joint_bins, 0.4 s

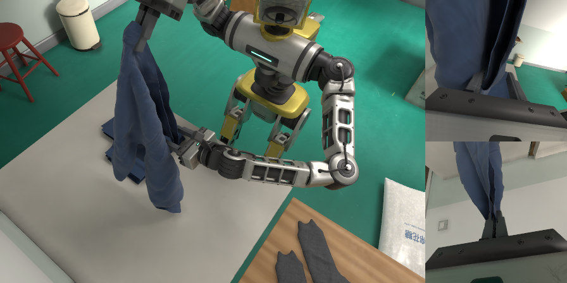R joints 152 11 -112 57 -65 84 -138, 515 -80 647, 70 1 -71, -1 100 0, 3. L joints 73 33 -70 92 -48 41 -58, 480 -57 322, 1 -98 -22, -100 0 -1, 48. Torso joints 418. Base. Camera 835 340 1052, -46 -33 -82, -60 80 2

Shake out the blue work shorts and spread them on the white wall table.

128 128 128 128 128 128 128 0 128 128 128 128 128 128 128 71 128 128 128 128
